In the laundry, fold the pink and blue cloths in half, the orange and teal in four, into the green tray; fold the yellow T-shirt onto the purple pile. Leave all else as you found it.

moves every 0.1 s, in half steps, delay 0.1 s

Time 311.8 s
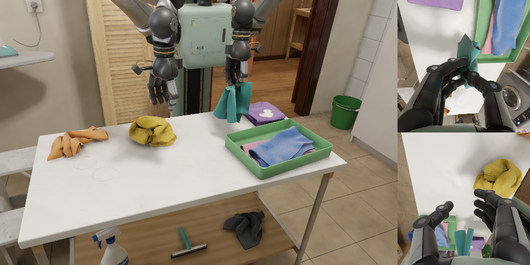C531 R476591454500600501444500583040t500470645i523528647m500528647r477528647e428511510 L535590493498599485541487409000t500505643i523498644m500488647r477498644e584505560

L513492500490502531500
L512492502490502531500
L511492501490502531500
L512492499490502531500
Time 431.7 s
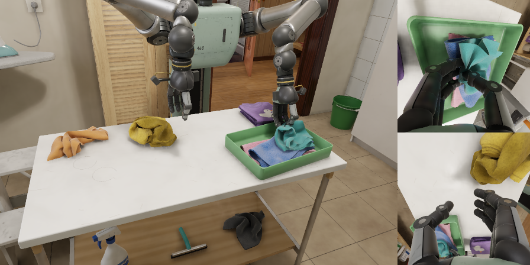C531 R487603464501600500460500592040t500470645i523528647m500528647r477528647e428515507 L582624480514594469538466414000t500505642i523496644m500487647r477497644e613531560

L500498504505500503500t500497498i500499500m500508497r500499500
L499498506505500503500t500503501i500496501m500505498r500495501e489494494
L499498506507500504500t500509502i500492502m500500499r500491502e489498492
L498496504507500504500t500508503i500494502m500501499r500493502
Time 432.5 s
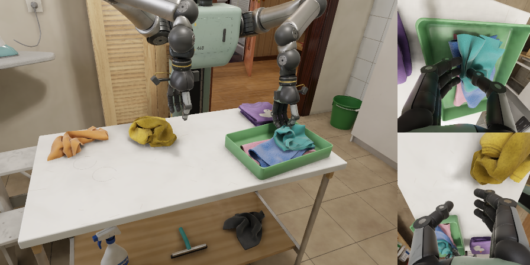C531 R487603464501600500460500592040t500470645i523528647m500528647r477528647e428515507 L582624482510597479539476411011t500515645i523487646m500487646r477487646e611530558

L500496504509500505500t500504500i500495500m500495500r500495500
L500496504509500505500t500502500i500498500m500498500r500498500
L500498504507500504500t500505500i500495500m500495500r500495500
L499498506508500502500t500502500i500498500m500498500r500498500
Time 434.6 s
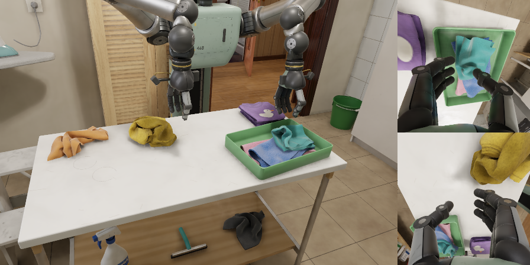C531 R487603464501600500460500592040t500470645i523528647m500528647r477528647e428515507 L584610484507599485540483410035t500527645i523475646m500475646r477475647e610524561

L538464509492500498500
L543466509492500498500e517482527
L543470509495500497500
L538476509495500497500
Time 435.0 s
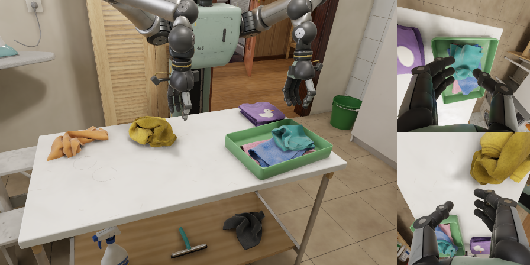C531 R487603464501600500460500592040t500470645i523528647m500528647r477528647e428515507 L592602485509597479539477411035t500527645i523475646m500475646r477475647e615520568

L528484508
L516490504
L505496503
hold
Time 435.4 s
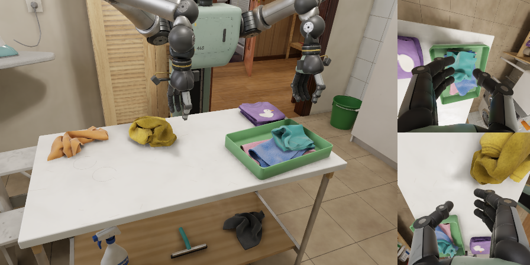C531 R488603464501600500460500592040t500470645i523528647m500528647r477528647e428515507 L598598486510597477539475411035t500527645i523475646m500475646r477475647e617518572

hold
L500500496500494500500t500499500i500501500m500501500r500501500
L502504488503486504500t500498500r500502500e479500480
L504508480504478505500r500501500e471504469
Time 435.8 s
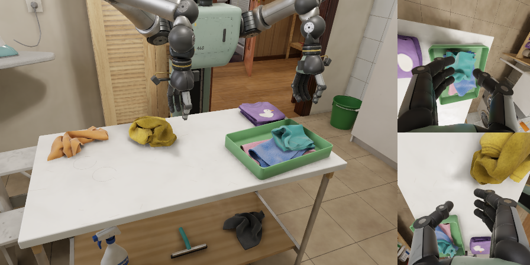C531 R487603465501600500460500592040t500470645i523528647m500528647r477528647e428515507 L599598485511597478542475413035t500527645i523475646m500475646r477475647e617518571

L505510473505472507500t500495499i500503500m500502500r500503500e468512462
L505514473507470508500t500497500m500502500e463512460
L506516476505468507500t500498500i500501500m500501500r500501500e458510459
L505516478506468506500t500495499i500502500m500503500r500503500
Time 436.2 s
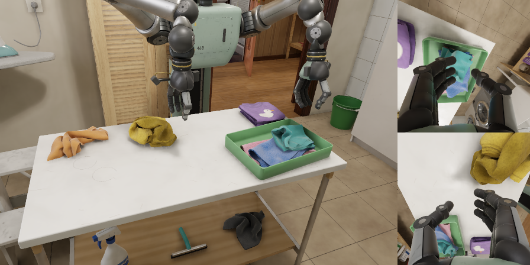C531 R487603464501600500460500592040t500470645i523528647m500528647r477528647e428515507 L600601479509598485561482423029t500523645i523477646m500477646r477478647e610519564

L504516480505470507500t500498500i500503500
L504520480505468507500t500496500i500505500m500504500r500505500
L505522482505468507500t500496500m500504500r500505500
L503522486507470508500i500505500m500504500r500505500e459530462
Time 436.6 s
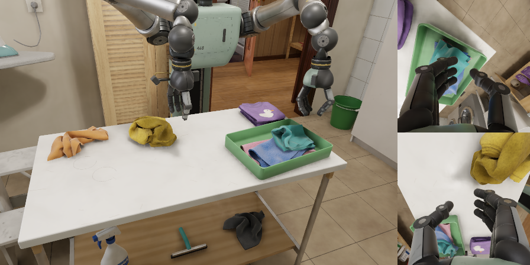C531 R487603464501600500460500592040t500470645i523528647m500528647r477528647e428515507 L601606474507599491579489439023t500520645i523481646m500480646r477481647e602524556

L501522489508470506500t500496500i500505500m500504500r500505500e454528466
R501498503 L500522491506470506500m500504500
L499526493505470507500t500496500i500504500m500504500r500503500
L500526496505470507500t500501500i500501500m500499500r500501500
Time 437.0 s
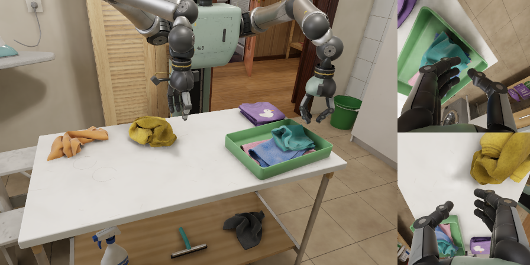C531 R487603464501600500460500592040t500470645i523528647m500528647r477528647e428515507 L601611471503600498591496459014t500516644i523486646m500484646r477486647e594530549

L498528499504472509500t500497499i500502499m500501499r500502499e473532479
L494530499503478511500t500500501i500501500m500501500r500501500e485530485
L491534500502482513500t500499500m500501500e493534487
L488538501502482513500t500495498i500502499m500502499r500503499e497534489
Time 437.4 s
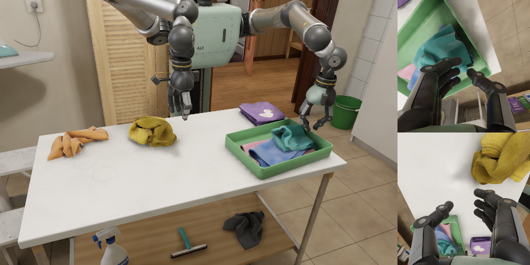C531 R487603464501600500460500592040t500470645i523528647m500528647r477528647e428515507 L600618469496600501597505477012t500515645i523488646m500486646r477488646e590537545

L488536501502484513500t500490496i500506498m500505499r500506498e498534490
L488532501501488512500t500500501i500500501m500502501r500500501e499532493
L490526502500492509500t500500501i500499501m500499501r500499501
L493522505501496507500t500504502i500497501m500499501r500497501
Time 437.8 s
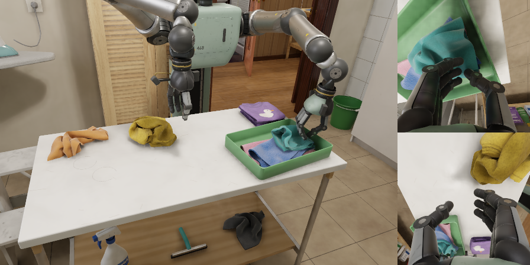C531 R487603464501600500460500592040t500470645i523528647m500528647r477528647e428515507 L597626468487599502598514488005t500510643i523490646m500488646r477490646e590543543

L494520506
L494514506501500503500m500501500
L497508505
L499504506499500502500t500501501
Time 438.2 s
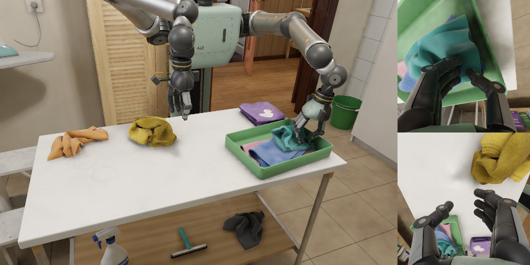C531 R487603464501600500460500592040t500470645i523528647m500528647r477528647e428515507 L596629468483599503598517490008t500513644i523488646m500488647r477488646e590547542

hold
hold
hold
hold
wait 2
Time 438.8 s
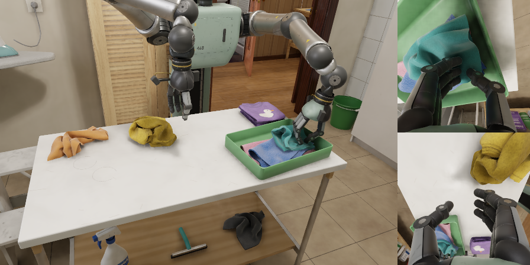C531 R487603464501600500460500592040t500470645i523528647m500528647r477528647e428515507 L596630469483599502598517489008t500514645i523488646m500488646r477488646e591547543

L500498509
hold
hold
hold
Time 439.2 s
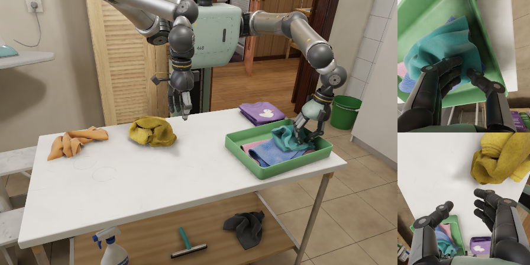C531 R487603464501600500460500592040t500470645i523528647m500528647r477528647e428515507 L596630469483599502598517490008t500514645i523488646m500488646r477488646e592547543

L498500504t500501500i500499500m500499500r500499500
L497502505501500503500m500498500r500498500
L497502505500500504500t500503500i500497500m500497500r500497500
L497500505499500506500t500501499i500499500m500499500r500499500
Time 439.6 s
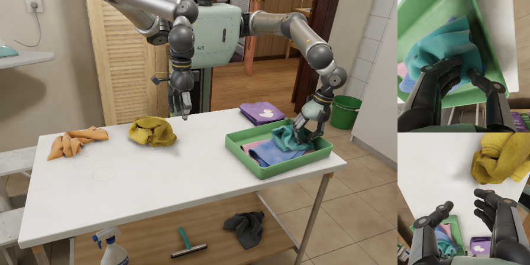C531 R487603464501600500460500592040t500470645i523528647m500528647r477528647e428515507 L595630469482598503598518489010t500514645i523487646m500487646r477487646e591547543

L499500506501500507500t500504499i500496500m500497500r500497500
L497502505502500505500i500499500m500499500r500499500
L494502506500500504500t500506500i500496500m500496500r500496500
L494500506i500498500m500498500r500498500
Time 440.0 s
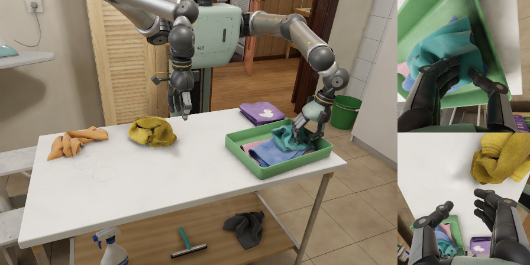C531 R487603464501600500460500592040t500470645i523528647m500528647r477528647e428515507 L594631469478597503597522490015t500518644i523484646m500485646r477485646e591548542

L496498507499500502500t500507500i500495500m500495500r500495500
Lt500505500i500497500m500497500r500497500
L497500505t500507500i500495500m500495500r500495500
L495500504t500506501i500497500m500497500
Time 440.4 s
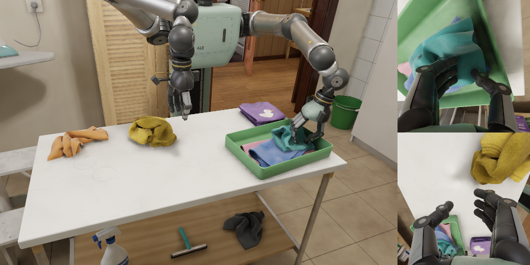C531 R487603464501600500460500592040t500470645i523528647m500528647r477528647e428515507 L594630469477597503597524489025t500523644i523480646m500481647r477481646e592548543

L494500506t500508501i500496500m500496500r500495500
L494500506499500497500i500497500m500497500
Lt500507500i500496500m500496500r500496500
L497498505r500497500
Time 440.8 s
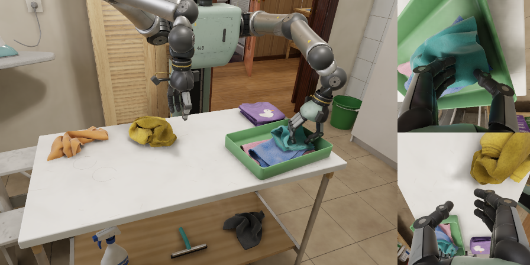C531 R487603464501600500460500592040t500470645i523528647m500528647r477528647e428515507 L593630469478597503597522489035t500529645i523476646m500476647r477476646e592548543

L494498506t500506500i500496500m500496500r500496500
L494500506t500506500i500496500m500496500r500496500
L496500507t500506501i500496500m500496500r500496500
L496500507501500498500t500505501i500496500m500496500r500496500
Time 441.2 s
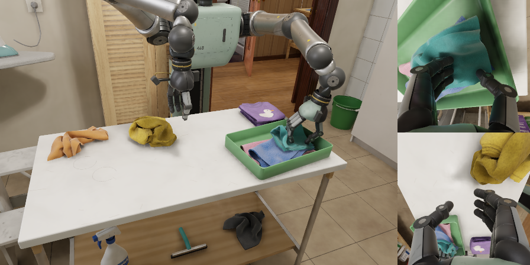C531 R487603464501600500460500592040t500470645i523528647m500528647r477528647e428515507 L592630469478598503597522489044t500534644i523472647m500472647r477472647e592547543

L497498505t500505501i500497500m500497500r500497500
L495498504498500499500t500505500i500496500m500496500r500497500
L494500506498500499500r500497500
L496500507t500504500i500497500m500497500r500497500
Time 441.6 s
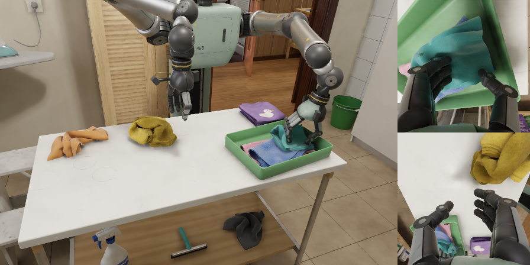C531 R487603464501600500460500592040t500470645i523528647m500528647r477528647e428515507 L591630469479598502597521489052t500538645i523468647m500468647r477468647e592547543

L497498505t500504500i500497500m500497500r500497500
L495498504501500498500t500504500i500496500m500496500r500496500
L494498506t500505500i500496500m500496500r500496500
L494498506i500496500
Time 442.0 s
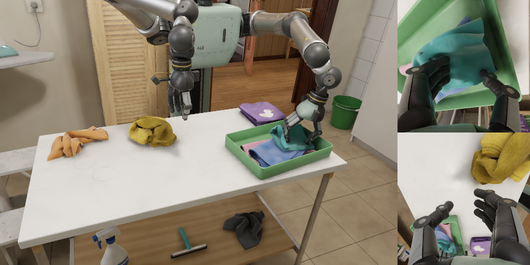C531 R487603464501600500460500592040t500470645i523528647m500528647r477528647e428515507 L590630469480598503597520489059t500541645i523465646m500464647r477465647e592546543

L496498507t500504500i500496500m500497500r500497500
L494498506498500499500t500504500i500496500m500497500r500497500
Lm500497500r500497500
hold
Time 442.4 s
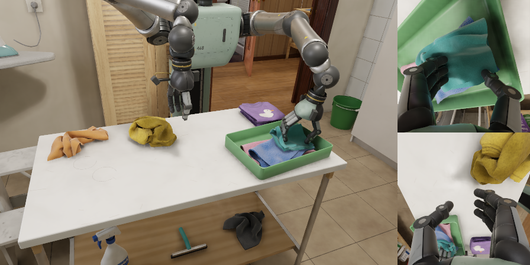C531 R487603464501600500460500592040t500470645i523528647m500528647r477528647e428515507 L589630470481598503598519489066t500545645i523461646m500461647r477461646e593546544

Lt500501500
hold
Li500501500m500501500r500501500
Lt500496500i500502500m500502500r500502500
Lt500494500i500503500m500503500r500503500
L497498505t500495500i500501500m500502500r500502500
Lt500499500i500498500m500498500r500498500
L495498504500498500500t500503500i500494500m500495500r500495500
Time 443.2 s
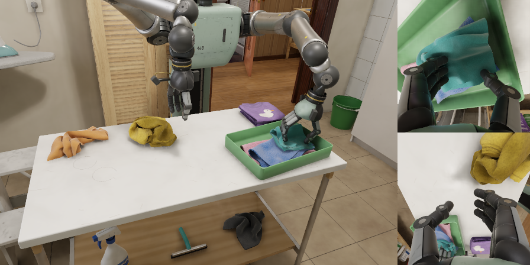C531 R487603464501600500460500592040t500470645i523528647m500528647r477528647e428515507 L589630470481598502598519489062t500542645i523462646m500462647r477462646e593545544

L495500504t500501500i500497500m500498500r500498500
L494500506t500504500i500496500m500496500r500496500
L494500506501500498500t500502500i500498500m500498500r500498500
L495498504t500506500i500495500m500495500r500495500
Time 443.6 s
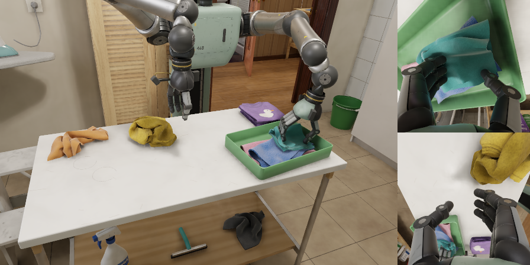C531 R487603464501600500460500592040t500470645i523528647m500528647r477528647e428515507 L588630470481598502598519490067t500543645i523459646m500459647r477459647e593545544

L495498504t500503500i500497500m500499500r500499500
L494498506498498499500t500506500i500494500m500496500r500496500
Lt500504500i500498500m500499500r500498500
L497500505t500507500i500495500m500495500r500495500
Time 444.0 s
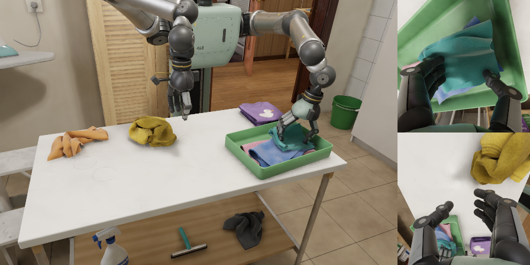C531 R487603464501600500460500592040t500470645i523528647m500528647r477528647e428515507 L586629470483598502598517490074t500547645i523455646m500456647r477456647e593545544

L495500504t500505500i500497500m500498500r500498500
L494500503t500508500i500493500m500495500r500495500
L495498504501498498500t500504500i500496500m500499500r500499500
L497498505t500506500i500493500m500496500r500496500
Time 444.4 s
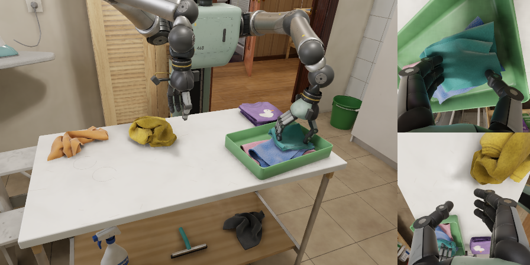C531 R487603464501600500460500592040t500470645i523528647m500528647r477528647e428515507 L586629470483598502598517490083t500553645i523452646m500452647r477452647e593545544

L497500505t500503500i500496500m500499500r500499500
L495500504498500499500t500506499i500493500m500495500r500495500
L494500506t500503499i500496500m500498500r500498500
L494498506t500505499i500493500m500495500r500495500
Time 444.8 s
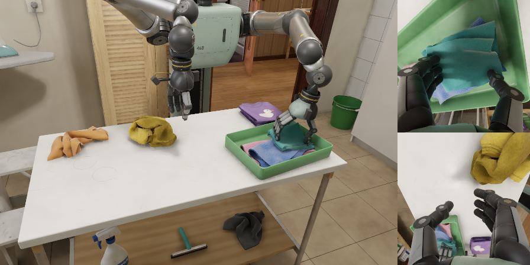C531 R487603464501600500460500592040t500470645i523528647m500528647r477528647e428515507 L585629470484599502598516491090t500557645i523447647m500449647r477449647e593545544

L495498504500498500500t500502500i500496500m500498500r500498500
L495500504t500505500i500496500m500495500r500495500
L495500504t500503500i500500499m500498500r500498500
L495500504500500500500t500505500i500497500m500495500r500495500
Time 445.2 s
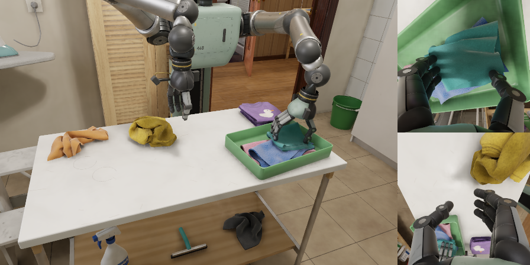C531 R487603464501600500460500592040t500470645i523528647m500528647r477528647e428515507 L584629470484599502598516492097t500560644i523442647m500446647r477446647e593544544

L495498504t500503500i500501500m500498500r500497500
L497498505499500497500t500506499i500497500m500495499r500495499
Lt500508499i500496500m500494500r500494500
L500500504500498500500t500508499
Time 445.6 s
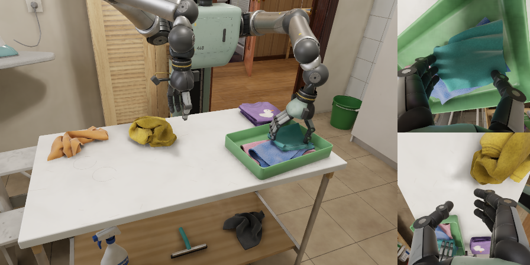C531 R487603464501600500460500592040t500470645i523528647m500528647r477528647e428515507 L583629470486599502599515492106t500565644i523441647m500441647r477441647e593544544

Lm500497500
Lt500502500r500499500
Lt500499501
hold
L500498504t500497501
L500492504t500497501
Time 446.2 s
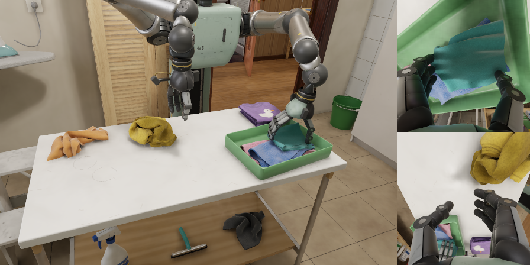C531 R487603464501600500460500592040t500470645i523528647m500528647r477528647e428515507 L583629470486599502599514493117t500571644i523437647m500436647r477436647e593544544

L500484504t500496501
L500474504t500496501
L500468504
L500468504e490480502
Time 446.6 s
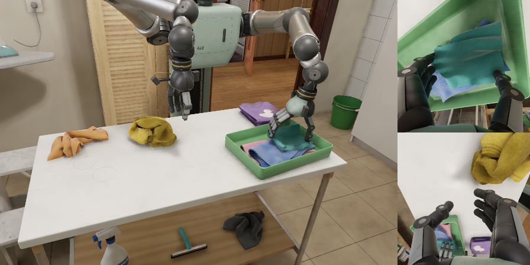C531 R487603464501600500460500592040t500470645i523528647m500528647r477528647e428515507 L582626470486599502599514493114t500568645i523437647m500436647r477436647e592542544

L500468504498504499500t500498500i500501500m500501500r500501500e491472504
L501468507496514495500
L502468510493524492500t500494501i500503500m500503500r500503500
L503468511492528489500t500498500r500502500
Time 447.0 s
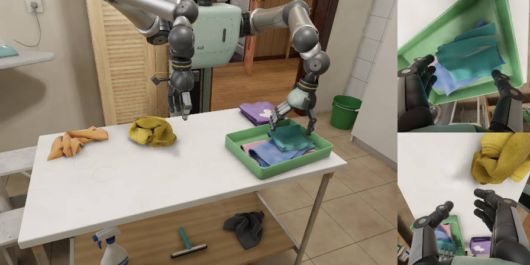C531 R487603464501600500460500592040t500470645i523528647m500528647r477528647e428515507 L582619470487599501598513488111t500566645i523437647m500437647r477437647e592536546

L504470514491528488500i500501500m500501500r500501500
L505470516491528488500t500495501i500503501m500503501r500503501
L507468517491528488500t500499500i500503500m500503500r500502500
L508470518492528489500t500497500i500503500m500504500r500504500
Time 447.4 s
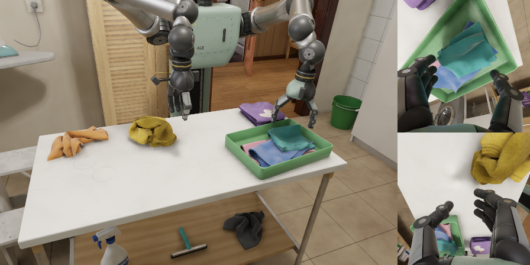C531 R487603464501600500460500592040t500470645i523528647m500528647r477528647e428515507 L583613472496600496594503466106t500563645i523439647m500439647r477439647e595528550

L511472522492528489500t500499500i500500499m500500499r500500499
L512472525491528488500t500494500i500502500m500502500r500502500
L513470527490530490500t500499500i500502500m500502500r500501500
L514472528491530491500t500497499i500504500m500504500r500505500
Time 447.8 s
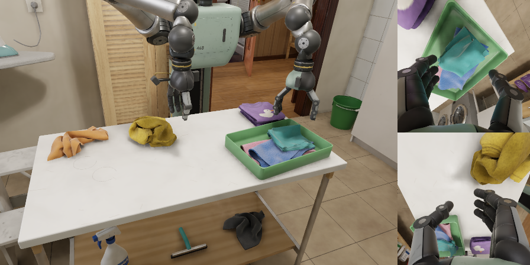C531 R487603464501600500460500592040t500470645i523528647m500528647r477528647e428515507 L586607476503599490584492447100t500560646i523442647m500442647r477441647e600520557

L514474528492526489500t500497499i500504500m500504500
L512480525494522490500r500504500e511474526
L507486517497516494500t500501500i500501500m500501500r500501500
L504490509497508496500t500496501i500503500m500503500r500503500
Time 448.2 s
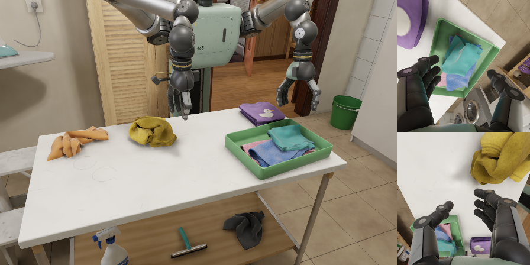C531 R488603464501600500460500592040t500470645i523528647m500528647r477528647e428515507 L589601481508598483571482432092t500556645i523446647m500446647r477446647e605514564

Lt500499500i500501500m500501500r500501500
Lt500496500i500502500m500502500r500502500
Lt500500499i500499500m500499500r500499500
L500500504
Lt500501500
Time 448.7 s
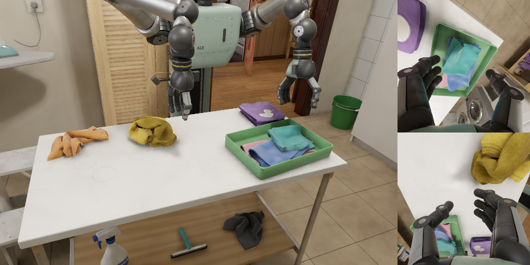C531 R488603464501600500460500592040t500470645i523528647m500528647r477528647e428515507 L589600482509598481568480429088t500554645i523448647m500448647r477448647e606512566

L502502501500502500500t500498500i500503500m500502500r500503500
L504506497502504501500t500496500i500502500r500502500
L506512494504508502500t500498500i500501500m500501500r500501500
L507518490506512501500t500496500i500503500m500503500r500503500
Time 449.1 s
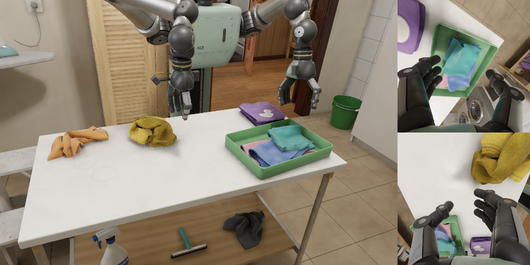C531 R487603464501600500460500592040t500470645i523528647m500528647r477528647e428515507 L589601482508598482567481428087t500553645i523449647m500448647r477449647e606513565

L509522487508514502500t500494500i500507500m500507500r500506500
L509524487508514502500t500490500i500510500m500510500r500510500
L508524489506514501500t500491500i500511500m500511500r500511500
L508524489506514501500t500493500i500511500m500511500r500512500e491532475
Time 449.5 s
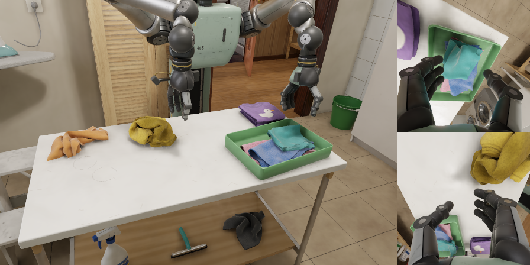C531 R488603464501600500460500592040t500470645i523528647m500528647r477528647e428515507 L591606478505599487560487421076t500547645i523455647m500454647r477454647e603517561

L509522487505514503500t500495500i500512500m500512500r500512500e488536471
L509524487505514503500t500494500i500512500m500512500r500512500e484534471
L508524489506514501500t500492500i500512500m500512500r500512500e479534468
L508522489506514501500t500490500i500510500m500511500r500510500
